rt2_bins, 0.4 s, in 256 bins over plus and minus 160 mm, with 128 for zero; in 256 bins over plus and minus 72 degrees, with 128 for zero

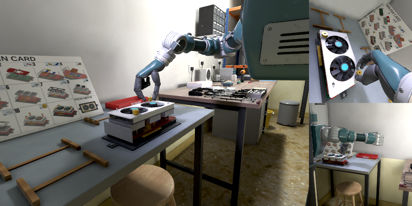R 415 -112 100, 0 1 -100, 82 57 0, 22, tips 13 24 125, 24 60 125, 6 61 125, -10 43 56, -22 42 51. Base. Camera 99 415 213, 47 -86 -22, -88 -47 -3

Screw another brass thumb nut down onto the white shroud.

0 143 137 128 128 128 128 189 128 126 128 128 132 129 128 131 128 128 125 134 128 126 132 128 128 128
